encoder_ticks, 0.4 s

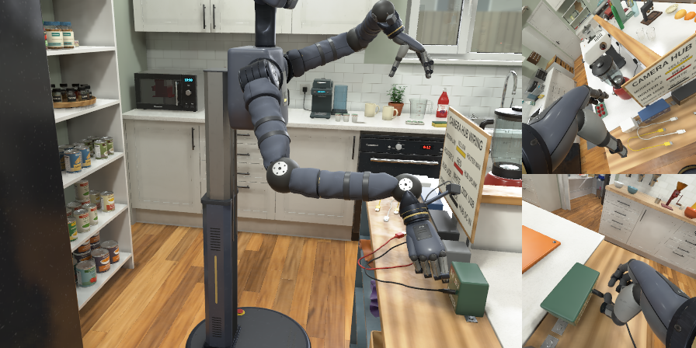R joints 22 42 -4 71 6 -70 90, 570 -611 73, 36 1 -93, 3 -100 0, 5, tips 18 33 106, 18 62 108, 6 44 72, -10 41 63, -21 40 57. L joints 111 19 -78 94 75 -97 73, 538 9 477, 0 0 -100, -100 0 0, 96, tips 15 12 123, 21 -106 124, 4 -106 125, -13 -107 122, -28 -104 102. Torso joints 874. Base. Camera 310 -1582 607, -16 94 -30, 99 17 1
2295,2525,1999,2852,2116,1252,3077,5,18,33,106,18,62,108,6,44,72,-10,41,63,-21,40,57,3306,2263,1158,3123,2900,941,2879,96,15,12,123,21,-106,124,4,-106,125,-13,-107,122,-28,-104,102,874,0,0,2048

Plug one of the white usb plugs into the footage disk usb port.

2242,2535,2004,2961,2145,1212,3046,4,18,33,106,18,61,108,6,44,73,-10,40,66,-21,39,59,3306,2263,1158,3123,2900,941,2879,96,15,12,123,21,-106,124,4,-106,125,-13,-107,122,-28,-104,102,874,0,0,2048
